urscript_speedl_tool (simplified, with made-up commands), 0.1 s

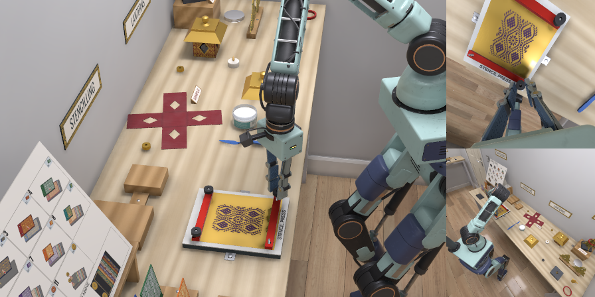R 102 1090 1203, 0 100 0, -57 0 82, 23. Base. Camera 1157, -2 63 78, 100 3 0

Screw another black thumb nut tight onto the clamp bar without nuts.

speedl(in_tool([0.000, 0.003, 0.015, 0.00, 0.00, 0.00]), a=5)
rq_move(226)
set_base([0.000, 0.000, 0.00])
